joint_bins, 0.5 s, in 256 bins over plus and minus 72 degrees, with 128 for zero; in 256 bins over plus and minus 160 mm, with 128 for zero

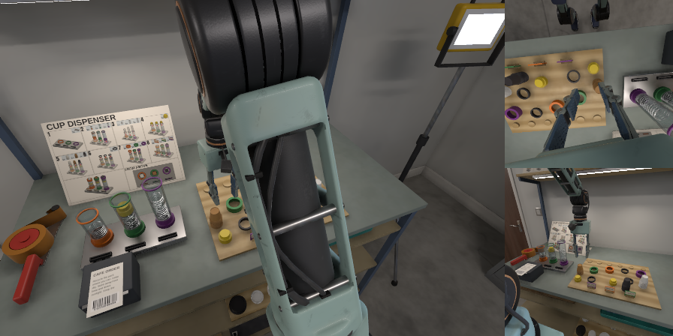R joints -18 21 -21 108 9 53 -17, 479 3 181, 0 0 -100, -17 99 0, 46. Torso joints 396. Base. Camera -1 105 691, 71 -27 -65, -36 -93 0

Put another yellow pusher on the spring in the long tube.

152 139 128 126 134 120 100 86 128 128 128 128
